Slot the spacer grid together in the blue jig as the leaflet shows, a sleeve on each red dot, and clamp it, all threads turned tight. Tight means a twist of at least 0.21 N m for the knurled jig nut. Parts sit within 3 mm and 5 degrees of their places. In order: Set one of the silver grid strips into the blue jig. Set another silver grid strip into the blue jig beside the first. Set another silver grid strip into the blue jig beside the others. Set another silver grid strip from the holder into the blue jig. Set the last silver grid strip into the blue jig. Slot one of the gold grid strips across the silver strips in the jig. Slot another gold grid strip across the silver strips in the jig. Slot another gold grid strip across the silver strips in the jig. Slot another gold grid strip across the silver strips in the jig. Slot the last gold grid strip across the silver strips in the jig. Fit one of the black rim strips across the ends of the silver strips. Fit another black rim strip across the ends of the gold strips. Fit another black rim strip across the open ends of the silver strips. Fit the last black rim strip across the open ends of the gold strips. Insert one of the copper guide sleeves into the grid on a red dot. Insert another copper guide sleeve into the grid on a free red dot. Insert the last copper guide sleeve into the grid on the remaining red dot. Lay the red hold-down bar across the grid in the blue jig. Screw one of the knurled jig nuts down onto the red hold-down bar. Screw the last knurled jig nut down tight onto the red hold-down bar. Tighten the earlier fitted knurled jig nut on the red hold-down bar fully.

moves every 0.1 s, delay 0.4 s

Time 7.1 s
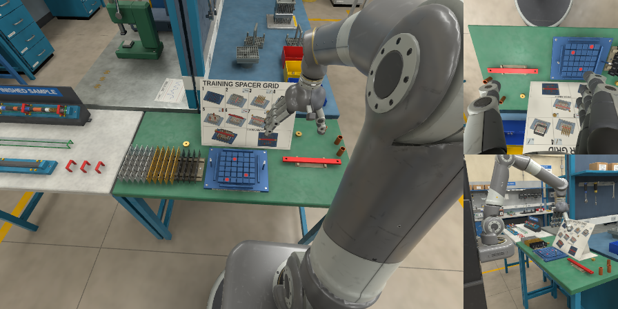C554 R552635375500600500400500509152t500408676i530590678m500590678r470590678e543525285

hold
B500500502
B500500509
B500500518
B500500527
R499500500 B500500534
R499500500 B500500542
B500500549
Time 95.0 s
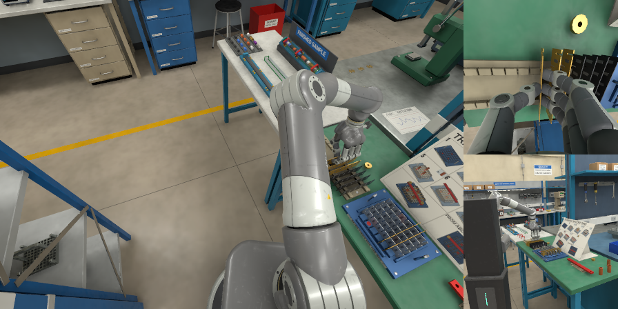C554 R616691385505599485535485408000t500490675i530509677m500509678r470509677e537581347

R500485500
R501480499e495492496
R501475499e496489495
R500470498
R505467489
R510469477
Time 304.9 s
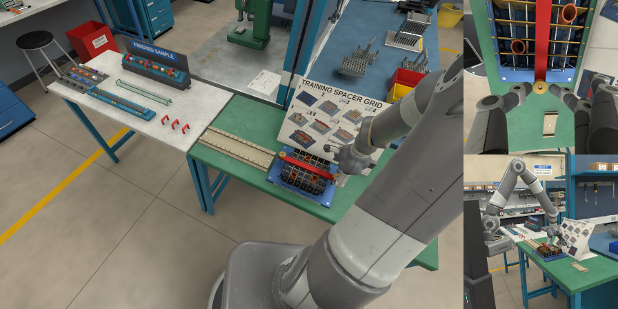C554 R603681355504600508547491588032t500471675i530598675m500527677r470595676e572534296

R471464504497500501500t500499500i500508493r500512491
R460471506496500502500i500505495r500508493
R455476506496500502500r500505496
R455479506496500502500i500503498
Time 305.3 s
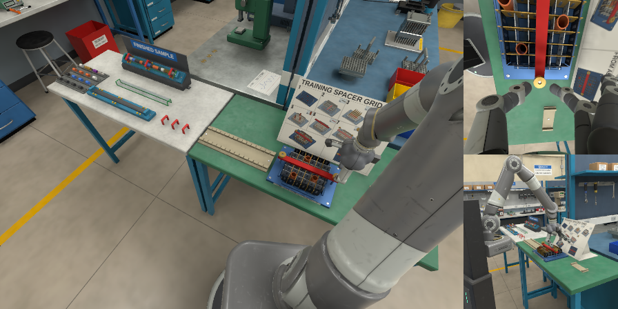C554 R601671355504600508547491588035t500470676i530617663m500528678r470614666e568531292

R463484505497500502500
R474489504498500502500
R484493502
R493497501499500501500
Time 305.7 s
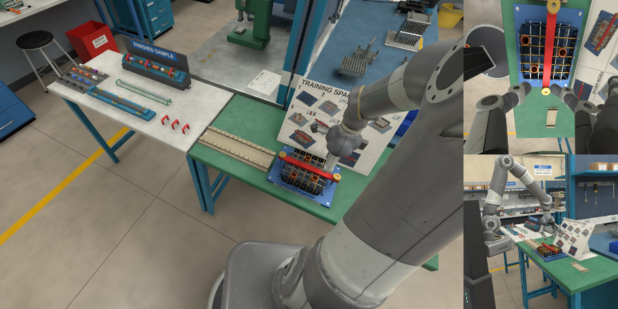C554 R583658357502600503547496588036t500469676i530623658m500529678r470624657e557526285

R498499500
hold
hold
hold
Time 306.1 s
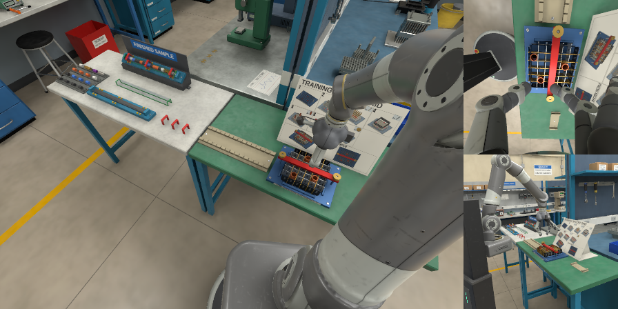C554 R573654359501600501548499588036t500469676i530625657m500529678r470625657e553524282

hold
hold
R500501500
hold
hold
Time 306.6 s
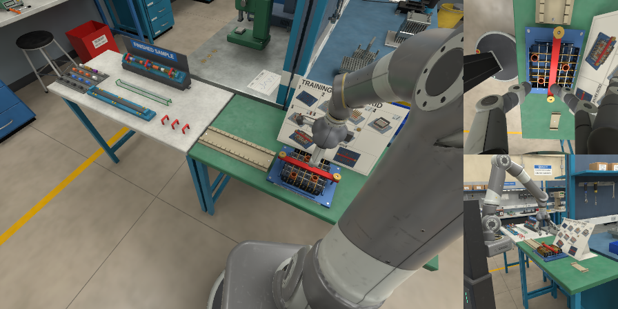C554 R572654359500600500547500588036t500469676i530625657m500529678r470625657e553525283

hold
hold
hold
hold
hold
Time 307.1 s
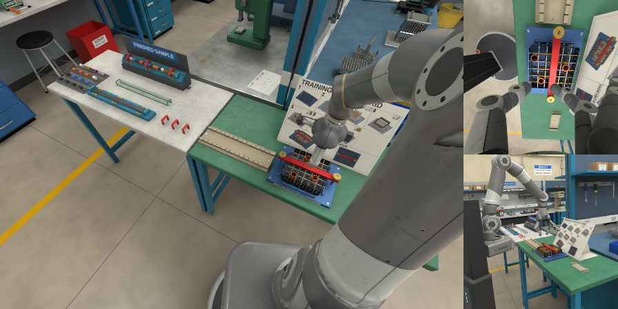C554 R572654359500600500547500588036t500469676i530625657m500529678r470625657e553525283

hold
hold
hold
hold
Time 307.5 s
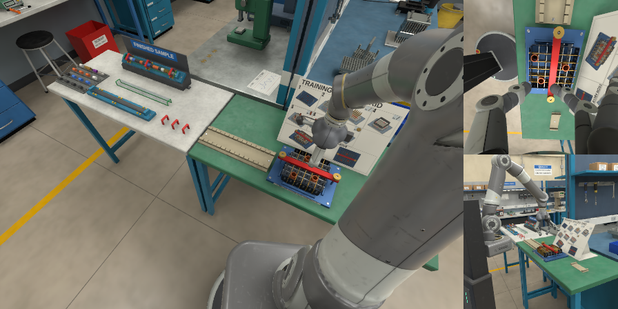C554 R572654359500600500547500588036t500469676i530625657m500529678r470625657e553525283

hold
hold
hold
hold
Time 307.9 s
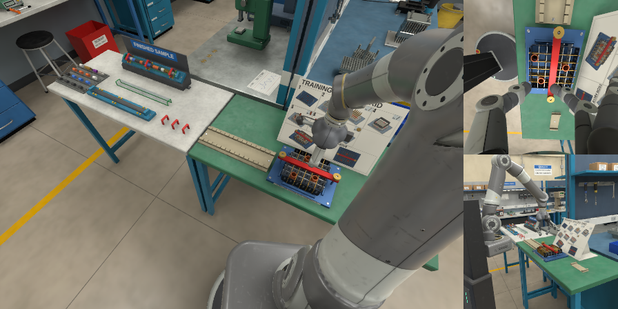C554 R572654359500600500547500588036t500469676i530625657m500529678r470625657e553525283

done
